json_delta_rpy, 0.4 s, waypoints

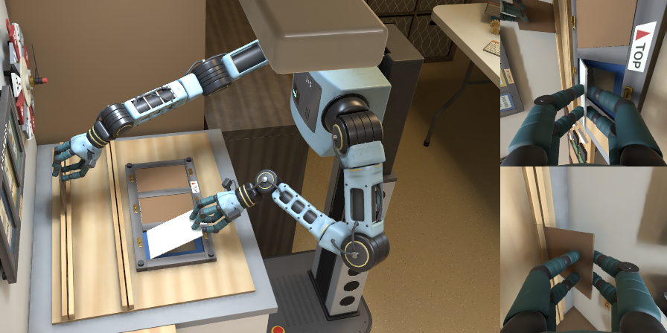R 764 -65 148, 73 0 -68, 68 0 73, 11, tips 19 -13 132, 19 13 132, -19 14 131, -19 -14 131. L 429 134 84, 87 -1 -50, -50 2 -87, 0, tips 19 9 130, 19 -5 130, -19 -5 130, -19 8 131. Base. Camera 628 1214 1233, -22 -72 -65, -97 24 6

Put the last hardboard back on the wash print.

{"right": {"position": {"x": 0.4, "y": -0.1, "z": -0.4}, "rotation": {"roll": 0.0, "pitch": -0.1, "yaw": -0.1}, "grip": 0.00, "thumb": {"thumb_x": 0.0, "thumb_y": 10.1, "thumb_z": -3.9}, "index": {"index_x": 0.0, "index_y": -13.1, "index_z": -5.7}, "middle": {"middle_x": 0.0, "middle_y": -13.2, "middle_z": -5.4}, "ring": {"ring_x": 0.0, "ring_y": 11.7, "ring_z": -4.8}}, "left": {"position": {"x": 9.4, "y": 1.1, "z": -7.8}, "rotation": {"roll": -1.2, "pitch": 3.9, "yaw": -0.8}, "thumb": {"thumb_x": 0.0, "thumb_y": -6.4, "thumb_z": -2.4}, "index": {"index_x": 0.0, "index_y": 9.0, "index_z": -4.0}, "middle": {"middle_x": 0.0, "middle_y": 8.9, "middle_z": -4.4}, "ring": {"ring_x": 0.0, "ring_y": -12.5, "ring_z": -5.6}}}
